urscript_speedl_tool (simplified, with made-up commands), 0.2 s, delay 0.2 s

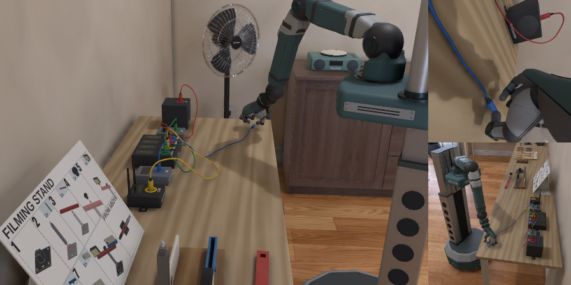R 177 683 1896, 20 86 46, -92 0 40, 13, tips 17 27 106, 17 67 107, 6 44 74. Base. Camera 698, 0 38 93, 100 -1 0

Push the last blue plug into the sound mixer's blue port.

speedl(in_tool([0.008, 0.000, 0.017, 0.00, 0.00, 0.00]), a=5)
rq_move(220)
set_thumb([0.000, 0.000, 0.000])
set_index([0.000, 0.000, 0.000])
set_middle([0.000, 0.000, 0.000])
set_base([0.000, 0.000, 0.00])
